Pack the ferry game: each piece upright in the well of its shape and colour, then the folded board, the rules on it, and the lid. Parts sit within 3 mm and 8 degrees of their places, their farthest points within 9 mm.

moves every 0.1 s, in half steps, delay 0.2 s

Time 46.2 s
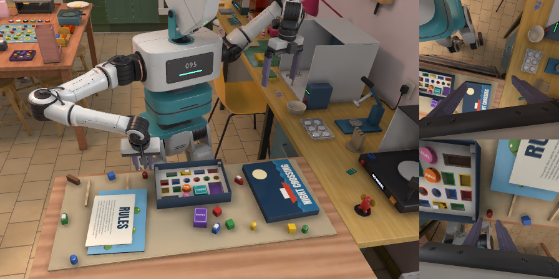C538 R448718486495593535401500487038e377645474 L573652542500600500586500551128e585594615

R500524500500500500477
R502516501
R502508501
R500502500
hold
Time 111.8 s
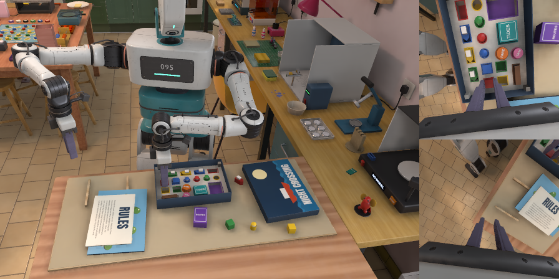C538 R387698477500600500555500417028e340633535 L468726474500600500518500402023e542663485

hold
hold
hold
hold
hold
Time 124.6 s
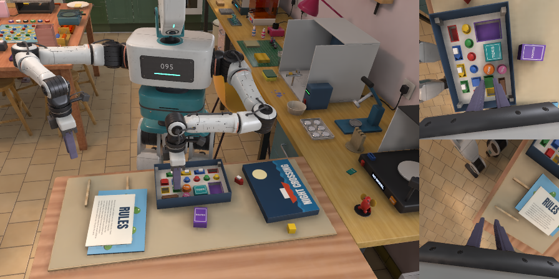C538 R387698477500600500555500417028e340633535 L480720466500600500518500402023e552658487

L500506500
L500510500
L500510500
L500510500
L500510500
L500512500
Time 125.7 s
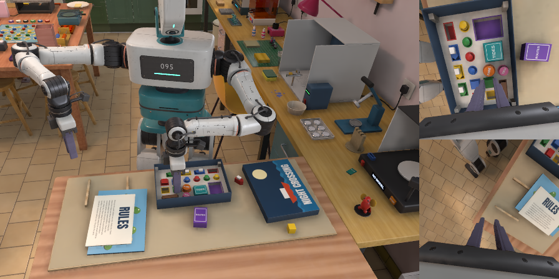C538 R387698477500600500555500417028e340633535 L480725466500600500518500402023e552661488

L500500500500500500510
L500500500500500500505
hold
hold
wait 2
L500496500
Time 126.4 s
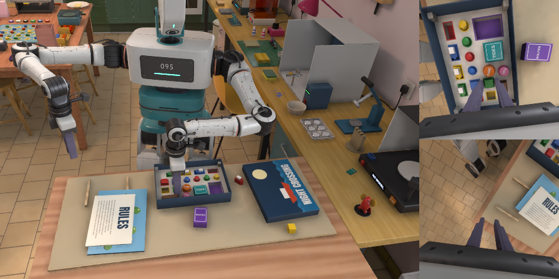C538 R387698477500600500555500417028e340633535 L480726466500600500518500402029e552661488

L501478498
L505460493500502500500
L524448470500506500500
L545448440501510498540
L561464416500516500540
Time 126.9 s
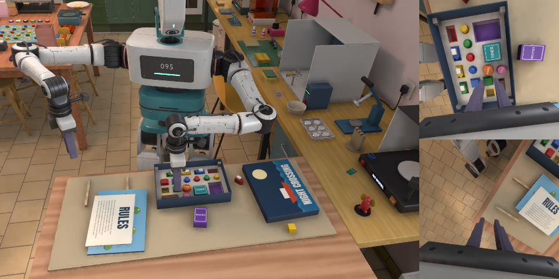C538 R387698477500600500555500417028e340633535 L480721465500600500518500402028e552659487

L571482405500518500540
L570502406500518500540
L562518418500516500530
L542530443498510499500
L522532470
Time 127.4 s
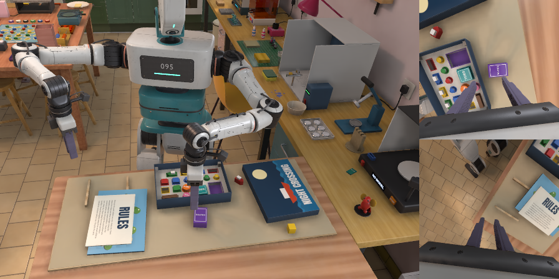C538 R387698477500600500555500417028e340633535 L498714441500600501502501400084e556653488

L507520488498502499500
hold
L500502500
hold
hold
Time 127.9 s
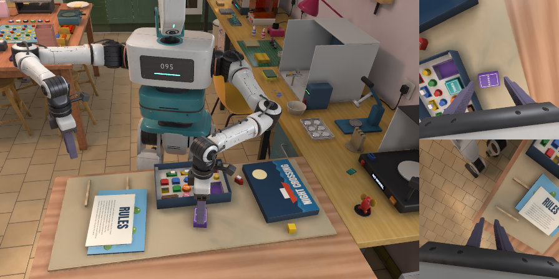C538 R387698477500600500555500417028e340633535 L502719435500600501498501400086e555655488

hold
L497518501
L497536501e499508502
L500536500
L501522498500498500476
L500514500
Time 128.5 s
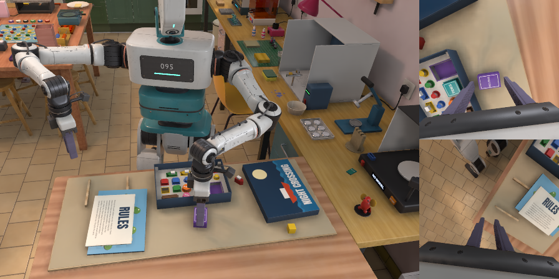C538 R387698477500600500555500417028e340633535 L502723435500600500498500400086e555656488

L499508502
L499504502
L500502500
hold
hold
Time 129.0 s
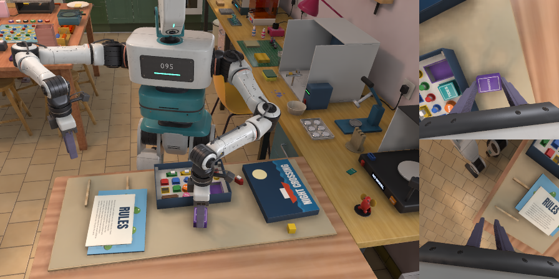C538 R387698477500600500555500417028e340633535 L502726435500600500499500400066e555657488

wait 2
L500482500
L501458503
L505430515498496499500
L515414535500492500500
L528422563500488500500
L536446588502486501500
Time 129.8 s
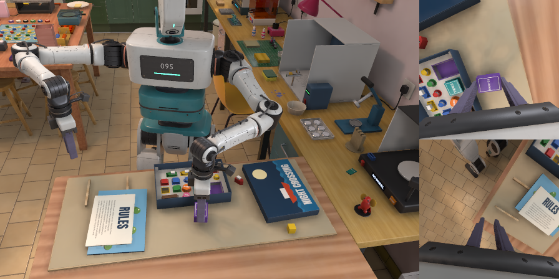C538 R387698477500600500555500417028e340633535 L503718436500600500500500400066e557654488

L544480601502486501500e578496548
L545512604503486499500e574504553
L534544587504488499500e556514546
L524562562504490499500
L512558532
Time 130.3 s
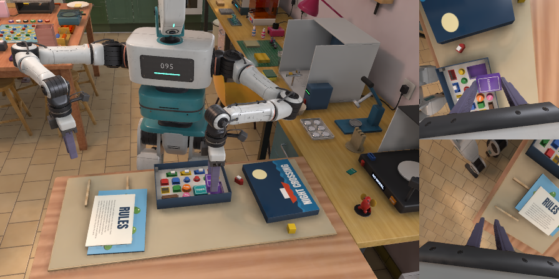C538 R387698477500600500555500417028e340633535 L513707459500600498513498401066e576651499

L505544510
L502524501
hold
hold
hold
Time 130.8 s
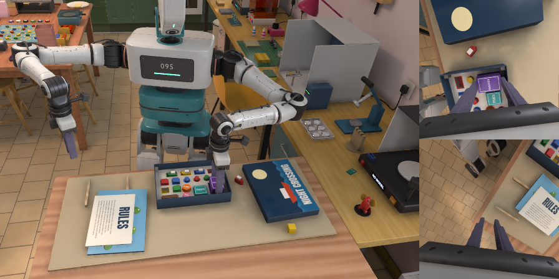C538 R387698477500600500555500417028e340633535 L516720468500600500517500401066e581656504

L498500499
L498502499
L500506500500498500500
L500508500
L500508500
L500508500
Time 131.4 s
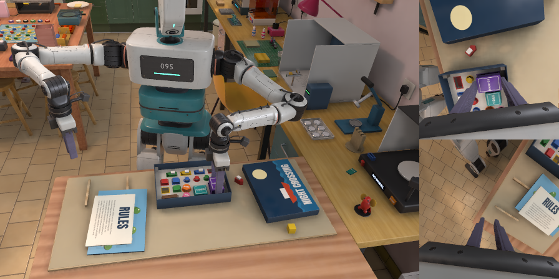C538 R387698477500600500555500417028e340633535 L516721468500600500518500402066e581656504

L500508500
L500510500
L500512500
L500512500
L500510500
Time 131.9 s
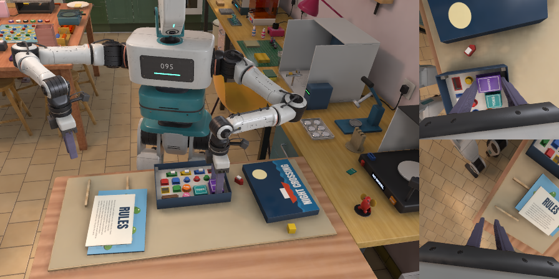C538 R387698477500600500555500417028e340633535 L516724468500600500518500402066e581657505

L500506500
hold
hold
L500500500500500500510
L500500500500500500505
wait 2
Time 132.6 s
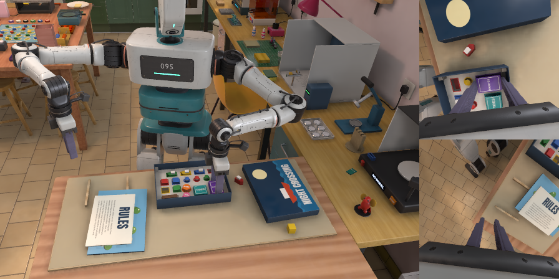C538 R387698477500600500555500417028e340633535 L516725468500600500518500402066e581658505

L500498500
L500480500
L502460501
L508448496500496500500
L517446487500490500490
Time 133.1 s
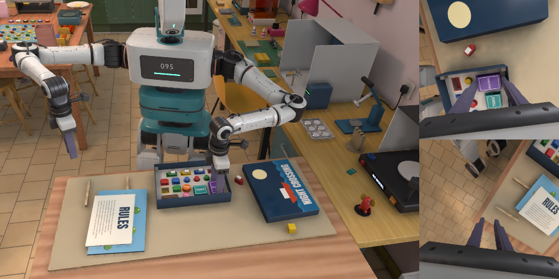C538 R387698477500600500555500417028e340633535 L516722468500600500518500402071e581657505

L546456468500474500500
L578470450500456500480
L594482441500444500500
L592490440500438500491e517484517
L587496442500436500500
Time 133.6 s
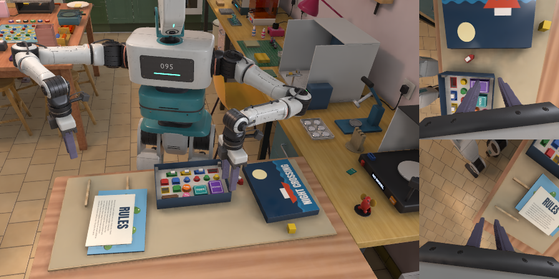C538 R387698477500600500555500417028e340633535 L529711459500600500542500409051e585652507

L586500444498436499500
L586504446499436497500
L584506445499434497500
L585510442498434499500
L590516441498436499500
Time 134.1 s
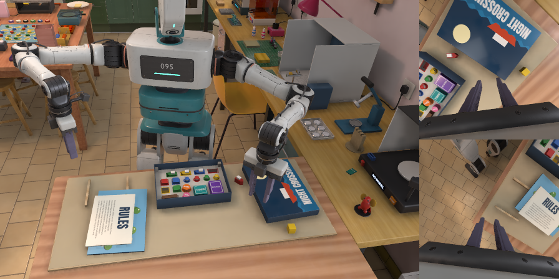C538 R387698477500600500555500417028e340633535 L553710443500600501587501451042e587650510

L589522443499444497500
L582526445499452497500
L557528459499468497500
L532528476499482497500
L515518488498492499500
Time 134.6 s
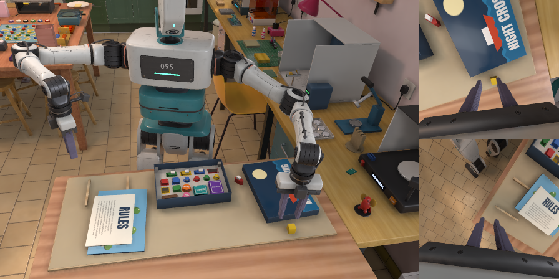C538 R387698477500600500555500417028e340633535 L576716428499600501600501502042e581651504

hold
hold
hold
L498518499499502497500
L496536501500504500500
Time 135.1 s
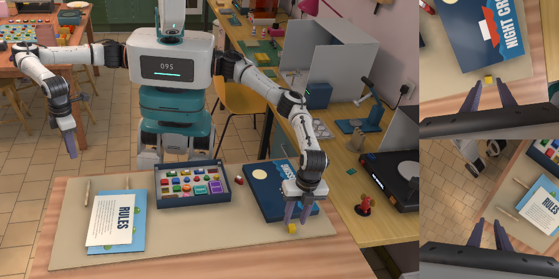C538 R387698477500600500555500417028e340633535 L579719426500600500600500508042e578653501

L497534501
L498524499500500500476
L500514500
L499508502
Le504492501
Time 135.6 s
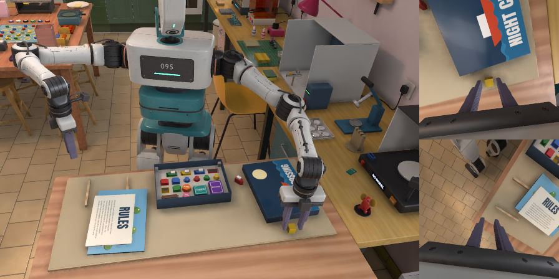C538 R387698477500600500555500417028e340633535 L578726426500600500600500506042e578655501

hold
hold
hold
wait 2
L496482501
L486462503
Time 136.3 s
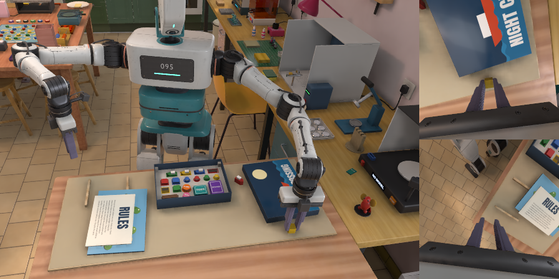C538 R387698477500600500555500417028e340633535 L578727426500600500600500506023e578655501

L459446513
L431442526500498500500
L407450532
L395462536502498501500
L388474538502496501500
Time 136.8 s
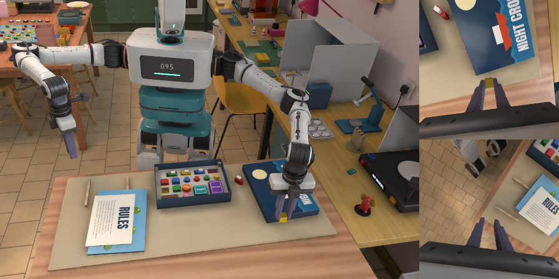C538 R387698477500600500555500417028e340633535 L567715430501600499600499507023e582652504

L384482539501496503500e491494490
L383488540501496503500e483496483
L384490539502496501500
L384494539502496501500
L384498539
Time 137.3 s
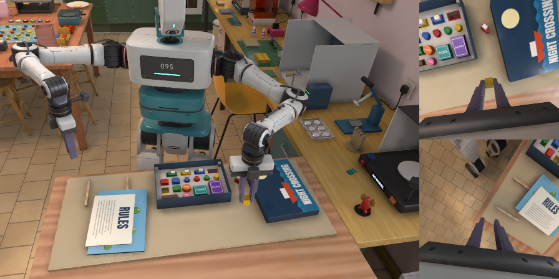C538 R387698477500600500555500417028e340633535 L536708441501600499599499511023e580651503

L384502539501496503500
L386504539
L386508539502496501500e442504466
L386512537500496500500
L386516537
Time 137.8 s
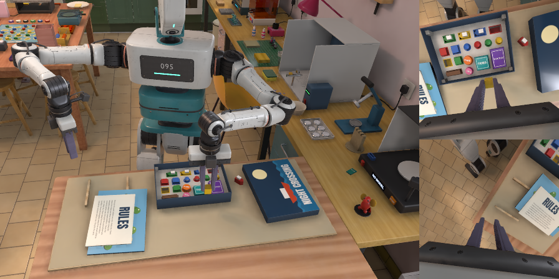C538 R387698477500600500555500417028e340633535 L504708452500600500599500514023e568653494

L391524537499498502500
L401530532
L418534527501498503500
L446534519
L473532509
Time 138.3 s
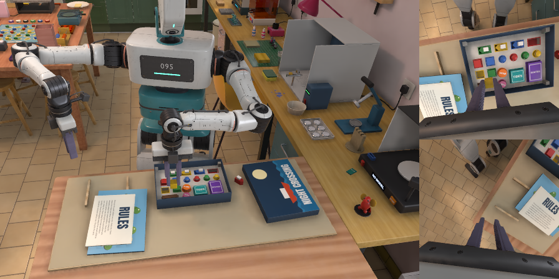C538 R387698477500600500555500417028e340633535 L475715462501600500599499516023e547657486

L490520503
hold
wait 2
L500500500500498500500
L500504500
L500508500
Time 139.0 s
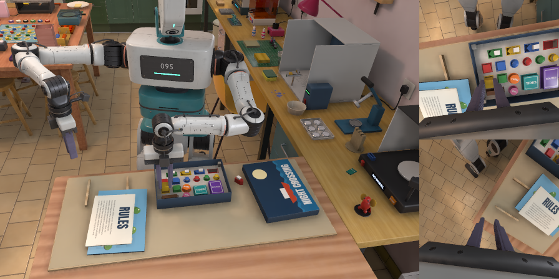C538 R387698477500600500555500417028e340633535 L470720464500600500599500517023e541661485

L500510500
L500510500
L500510500
L500512500
L500512500e498500499
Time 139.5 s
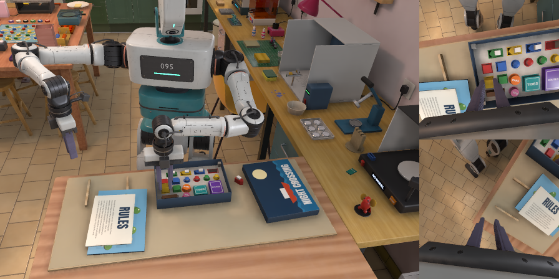C538 R387698477500600500555500417028e340633535 L470722464500600500598500518023e541662485

L500510500e498500499
L500508500500498500500
L500506500
hold
hold
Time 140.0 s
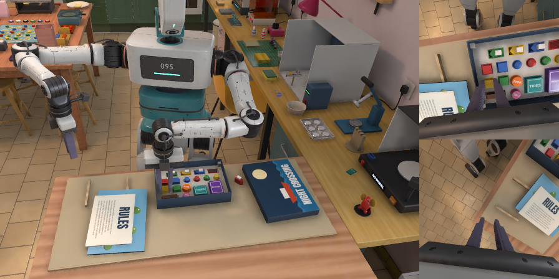C538 R387698477500600500555500417028e340633535 L470725464500600500598500518023e541662486

L500500500500500500510
L500500500500500500505
hold
hold
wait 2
L500498500
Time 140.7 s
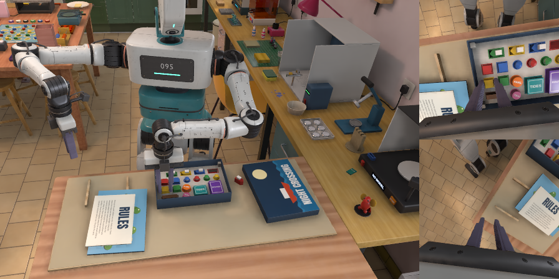C538 R387698477500600500555500417028e340633535 L470725464500600500598500518028e541663486

L500482500
L504466501
L525458507500494500500
L553458513502488501503
L582466521504480501500e580482519
L603474527506474500505
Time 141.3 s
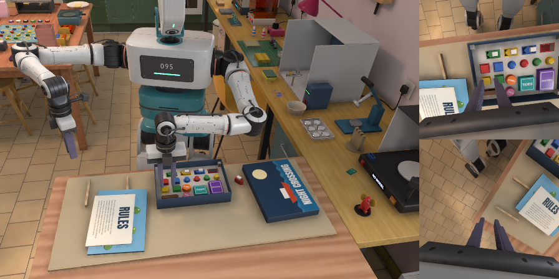C538 R387698477500600500555500417028e340633535 L473718465500600500598500521028e544660485

L612482530506468500500
L614490531508464503503
L614496531508462503500
L614500533508462503500
L614504531508464503500
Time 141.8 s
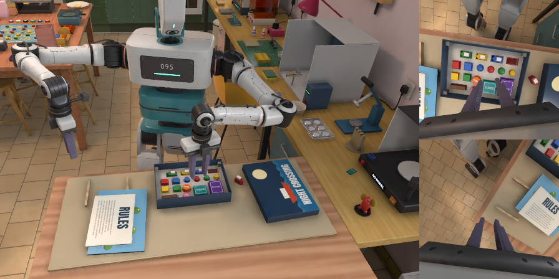C538 R387698477500600500555500417028e340633535 L502713472497600505588501548036e570658496

L614508531506468502500
L602514529506474502500
L585520523504480501500
L556524516502486501500
L531524509502492501500
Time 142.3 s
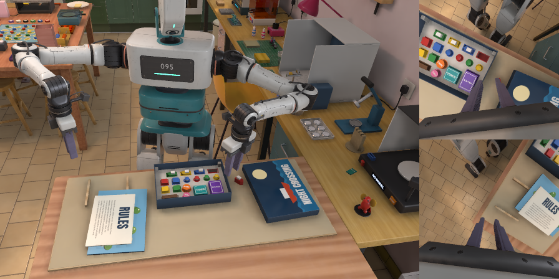C538 R387698477500600500555500417028e340633535 L532715480492599508569500572036e594654520

L514516503
hold
hold
hold
L500518500
L497534501
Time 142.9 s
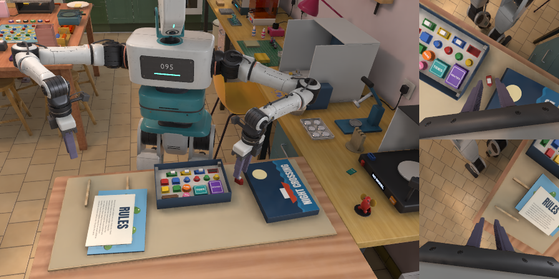C538 R387698477500600500555500417028e340633535 L538719482491599508566500576036e599653529

L497534501
L500524500500498500476
L502514501
L500508500
hold
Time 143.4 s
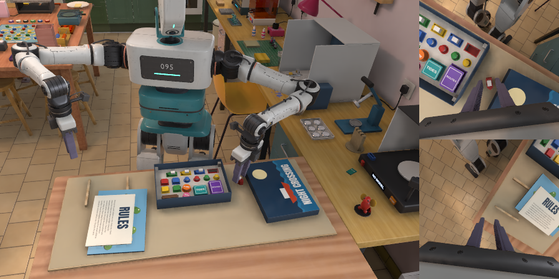C538 R387698477500600500555500417028e340633535 L538725482491599508565500576036e599655529

hold
hold
hold
hold
L500486500500508500500
L500472500500520500500e498488493
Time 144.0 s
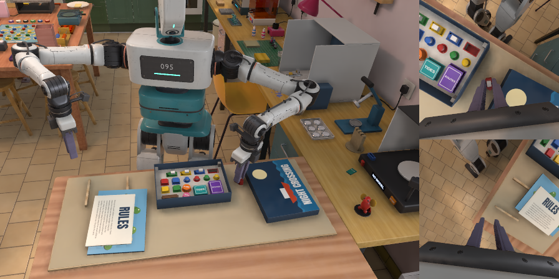C538 R387698477500600500555500417028e340633535 L538726482491599508565500576017e598655529

L496460501500536500500
L492456504500550500500
L487458506500558500500
L485462507500562500500
L480466508500562500500
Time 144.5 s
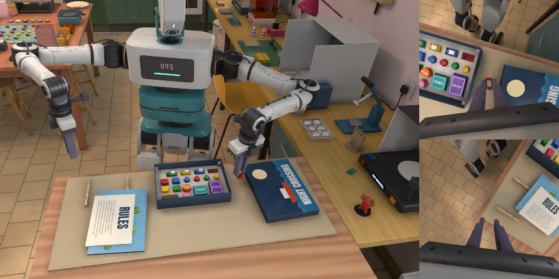C538 R387698477500600500555500417028e340633535 L537717483493599510585500552017e598653526

L478470509500562500500
L475476510500564500500
L474482512501564498500
L472488513501562498500
L470492512502562501500e477498468
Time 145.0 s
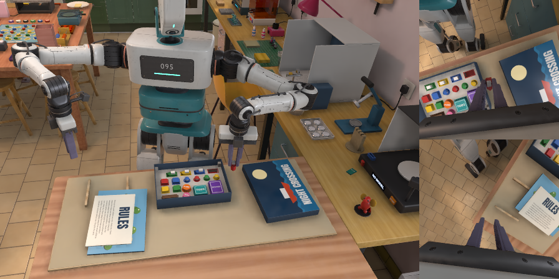C538 R387698477500600500555500417028e340633535 L532710485500599512600500500017e593653519

L468498512502562501500e481500472
L467502514500562500500e477500470
L467510516500562500500e482494474
L470514512499562502500e480492478
L472520511501562503500e480502480
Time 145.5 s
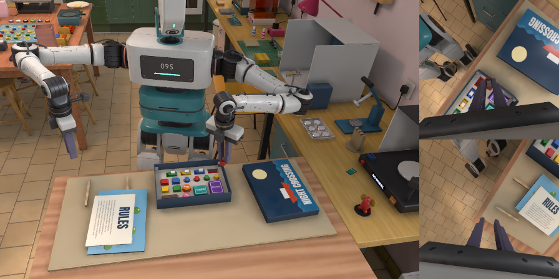C538 R387698477500600500555500417028e340633535 L522708489508599510579499438017e587653510

L472528511502562501500
L478534509500556500500
L485536507499548502500
L492532505499536502500
L495524502500524500500
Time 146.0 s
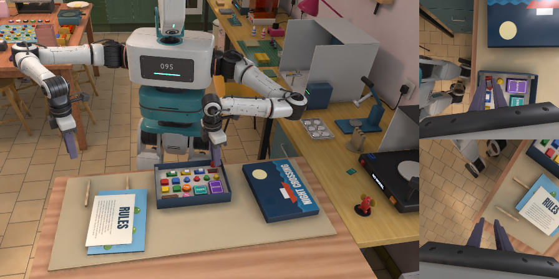C538 R387698477500600500555500417028e340633535 L515716492512599504533500406017e581655504

L497514501500514500500
L500504500
hold
hold
hold
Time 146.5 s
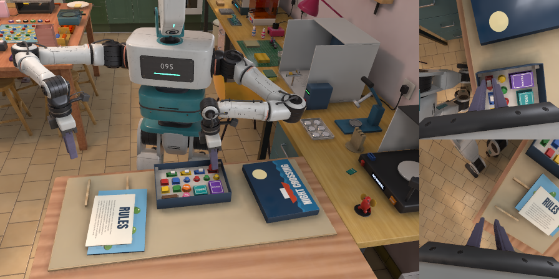C538 R387698477500600500555500417028e340633535 L515720493512599502517500401017e580658504

L501502498500498500500
L501506496
L501510498
L500510500
L500508500
L502508501
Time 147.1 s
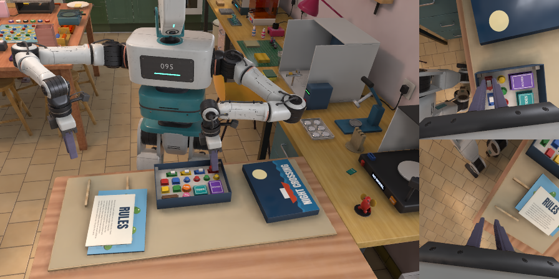C538 R387698477500600500555500417028e340633535 L515721492512599502518500402017e581658504

L502510501
L500510500
L500510500
L500510500
L500506500
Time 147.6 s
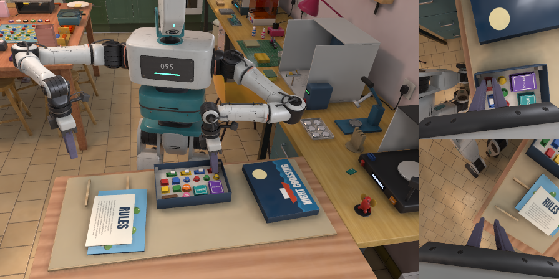C538 R387698477500600500555500417028e340633535 L515724492512599503518500402017e581659505

hold
hold
L500500500500500500510
L500500500500500500505
hold
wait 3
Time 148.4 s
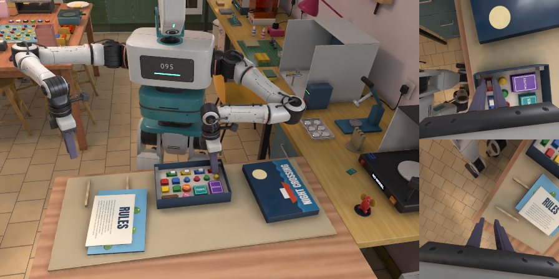C538 R387698477500600500555500417028e340633535 L515725492512599502518500402023e581660505

hold
hold
R502502494500502500493 L500492500
R506506483 L500474500
R512512473500504500487 L491462490
R516516463502508501500 L477458475
